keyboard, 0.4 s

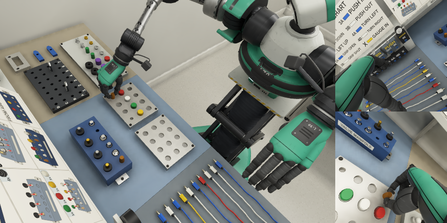R -119 688 564, 0 100 0, -74 0 -67, 4, tips 15 32 124, 16 59 126, 6 44 67, -10 40 60, -21 40 54. L 269 431 208, 0 100 0, 74 0 67, 96, tips 15 12 123, 21 -106 124, 4 -106 125, -13 -107 122, -28 -104 102. Base. Camera 727, 11 80 59, 99 -13 0

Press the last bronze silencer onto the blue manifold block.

R> a2 r36 s10 x4 middle 0 0 -1 ring 0 1 -1
